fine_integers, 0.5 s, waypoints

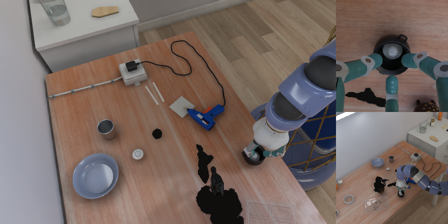R 538 147 78, 0 0 -100, 43 90 0, 30, tips 0 -23 147, 20 12 146, -20 11 146. Camera 870 311 738, -17 -50 -85, -93 37 -4
53833,14657,7777,-7006,-30619,-34,3003,0,-2320,14659,1991,1170,14640,-1973,1132,14643

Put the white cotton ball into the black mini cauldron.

53868,14731,10629,-6991,-30636,-18,3031,0,-2320,14625,2029,1116,14687,-1975,1106,14696
